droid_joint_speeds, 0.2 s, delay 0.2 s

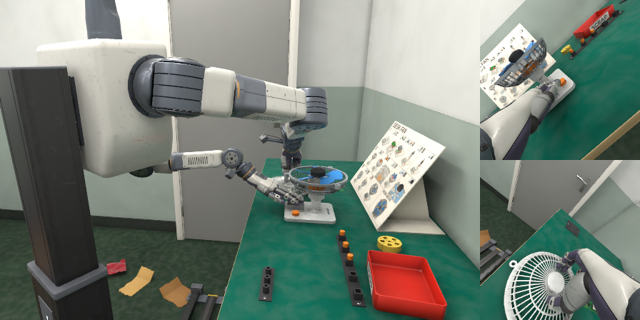R joints 79 19 -106 60 79 -32 19, 698 -61 928, 0 0 -100, 85 53 0, 57, tips 15 11 124, 24 83 126, 6 82 126, -10 41 66, -21 39 59. L joints 33 8 -57 82 44 -48 -17, 502 -125 872, 9 -16 -98, -39 90 -18, 31, tips 56 -104 74, 27 -143 97, 4 -155 100, -18 -145 98, -40 -122 85. Torso joints 811. Base. Camera -334 -716 1356, 72 63 -29, 65 -76 -1

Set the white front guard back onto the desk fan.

[-0.04, -0.04, 0.05, -0.15, 0.15, 0.00, -0.20, 0.40, 0.000, 0.000, 0.000, 0.000, 0.000, 0.000, 0.000, 0.000, 0.000, 0.000, 0.000, 0.000, 0.000, 0.000, 0.000, 0.00, 0.00, 0.00, 0.00, 0.01, 0.00, 0.00, 0.84, 0.000, 0.000, 0.000, 0.000, 0.000, 0.000, 0.000, 0.000, 0.000, 0.000, 0.000, 0.000, 0.000, 0.000, 0.000, 0.000, 0.000, 0.000, 0.00]
